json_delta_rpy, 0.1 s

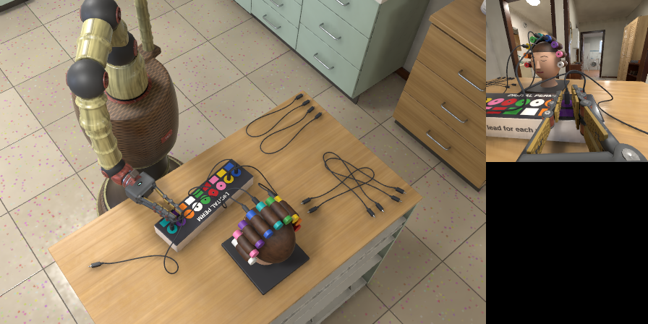R 488 -288 932, 100 -4 -5, -4 -100 1, 21. Base. Camera 1104 -831 2437, -30 46 -83, 82 58 2

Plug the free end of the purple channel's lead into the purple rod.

{"arm": {"position": {"x": -19.5, "y": -10.8, "z": 11.0}, "rotation": {"roll": 1.4, "pitch": 1.2, "yaw": 1.8}}}
